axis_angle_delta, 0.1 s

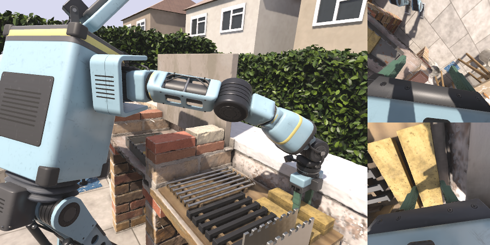R 240 -823 58, 6 -4 -100, 82 -56 7, 56. L 342 308 400, 0 0 -100, 0 100 0, 110. Base. Camera -538 -707 506, 89 39 -26, 41 -91 5

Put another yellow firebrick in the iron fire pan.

right position: 0.1 0.1 1.1; gripper: 4.6
